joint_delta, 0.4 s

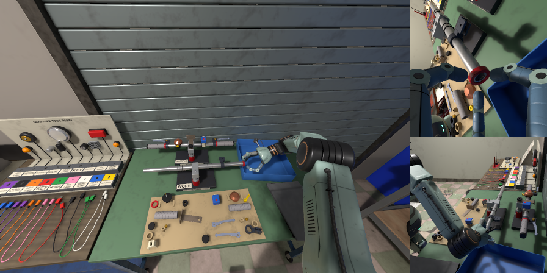R joints 22 58 65 52 87 42, 557 -35 119, -5 84 -54, 4 -54 -84, 36, tips 0 -26 133, 23 13 133, -23 13 133. Torso joints 279. Base. Camera 57 207 740, 77 -2 -64, -3 -100 0

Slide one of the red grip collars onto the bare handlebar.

R492498505501496499490t500504498i493496497m507496497 B500500500
